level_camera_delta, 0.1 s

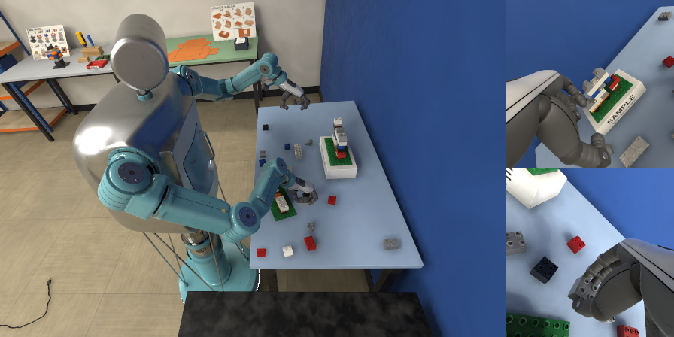R 109 860 660, 0 100 -1, 100 0 -10, 26, tips 15 26 124, 21 67 125, 4 68 125. L 107 635 969, -1 100 0, -98 -1 20, 31, tips 16 -15 107, 16 -79 108, 6 -44 74. Base. Camera 926, -8 70 71, 99 11 0

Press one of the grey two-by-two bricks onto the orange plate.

R453477527500480501485t502521493i499486496m500493498 L500500500500500500499t500500500i500500500m500500500 B500500500
